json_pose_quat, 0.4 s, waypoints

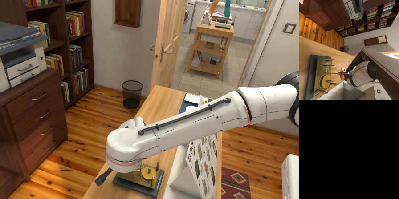R 673 199 969, -28 -55 -79, 85 -53 7, 0, tips 22 53 176, 23 80 179, 9 64 89, -14 61 80, -31 60 72. Base. Camera 445 685 1537, 35 -77 -54, -87 -47 10
{"arm": {"position": [0.673, 0.199, 0.969], "rotation": [0.185, 0.832, 0.448, -0.269], "gripper": 0.000, "thumb": [0.022, 0.053, 0.176], "index": [0.023, 0.080, 0.179], "middle": [0.009, 0.064, 0.089], "ring": [-0.014, 0.061, 0.080], "little": [-0.031, 0.060, 0.072]}, "base": [0.000, 0.000, 0.000]}

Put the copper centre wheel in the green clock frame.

{"arm": {"position": [0.673, 0.199, 0.960], "rotation": [0.184, 0.832, 0.448, -0.269], "thumb": [0.023, 0.063, 0.173], "index": [0.025, 0.069, 0.175], "ring": [-0.015, 0.061, 0.079]}}
